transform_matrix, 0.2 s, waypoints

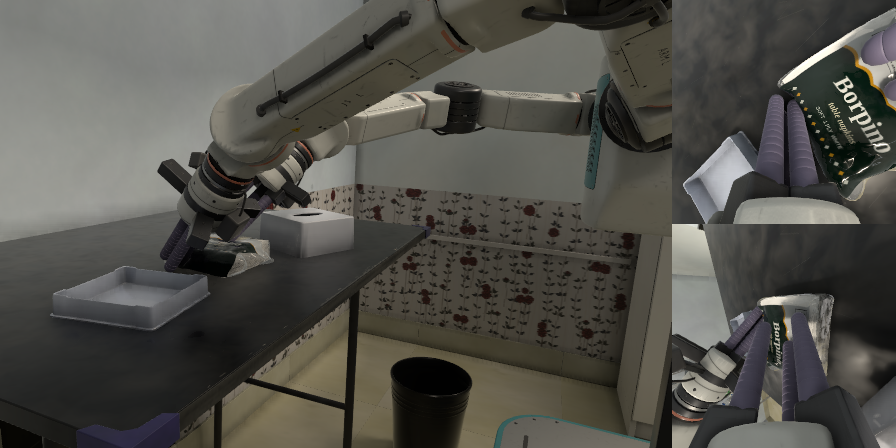R 658 422 801, 35 67 -66, 61 -69 -38, 30. L 673 517 768, 63 -11 -77, -34 -93 -15, 8. Camera 191 1028 953, 40 -90 -18, -91 -42 4
right matrix: 0.710 0.611 0.350 0.658 0.268 -0.694 0.668 0.422 0.651 -0.381 -0.657 0.801; gripper: 0.030
left matrix: 0.697 -0.341 0.631 0.673 -0.358 -0.928 -0.105 0.517 0.621 -0.153 -0.769 0.768; gripper: 0.008

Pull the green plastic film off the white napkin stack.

right matrix: 0.712 0.609 0.349 0.658 0.268 -0.695 0.667 0.426 0.649 -0.381 -0.658 0.793
left matrix: 0.641 -0.458 0.616 0.670 -0.501 -0.858 -0.117 0.511 0.582 -0.234 -0.779 0.762; gripper: 0.000
